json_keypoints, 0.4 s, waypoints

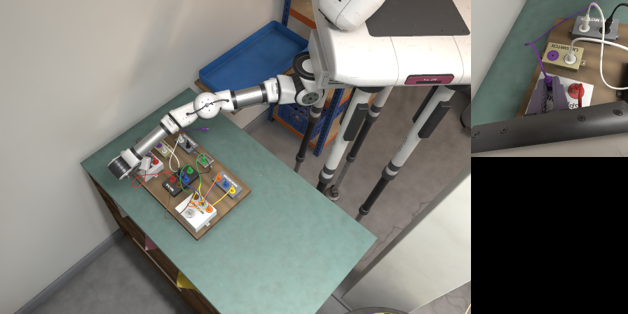R 841 86 78, -24 -68 -70, -94 33 0, 11. Base. Camera 562 946 1385, -5 -54 -84, -100 5 2
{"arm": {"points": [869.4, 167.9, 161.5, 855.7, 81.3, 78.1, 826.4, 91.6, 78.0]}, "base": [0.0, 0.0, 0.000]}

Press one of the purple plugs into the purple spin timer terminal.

{"arm": {"points": [869.4, 166.2, 162.7, 850.7, 82.4, 78.3, 831.6, 89.1, 78.2]}}
